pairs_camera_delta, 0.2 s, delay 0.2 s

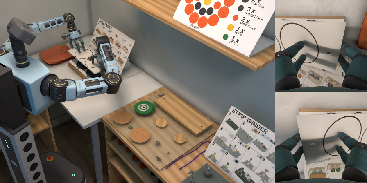R -244 -162 1986, -18 58 80, -60 -70 38, 80, tips 19 -49 131, 19 47 132, -19 46 131, -19 -50 131. L -410 -295 2150, 22 88 43, -59 -23 77, 77, tips 19 47 131, 19 -46 131, -19 -46 131, -19 48 131. Base. Camera 1257, 1 -78 -63

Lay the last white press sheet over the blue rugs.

R: position x=-4 y=+6 z=+6 rotation rx=+0.1 ry=-0.2 rz=+0.2 grip=-2 thumb thumb_x=+0 thumb_y=+2 thumb_z=+0 index index_x=+0 index_y=+0 index_z=+0 middle middle_x=+0 middle_y=+0 middle_z=+0 ring ring_x=+0 ring_y=+2 ring_z=+0 | L: position x=-3 y=+7 z=+5 rotation rx=-0.2 ry=+0.0 rz=+0.2 grip=-3 thumb thumb_x=+0 thumb_y=-3 thumb_z=+1 index index_x=+0 index_y=+0 index_z=+0 middle middle_x=+0 middle_y=+0 middle_z=+0 ring ring_x=+0 ring_y=-3 ring_z=+1 | base forward=+0 left=+0 turn_left=+0.0
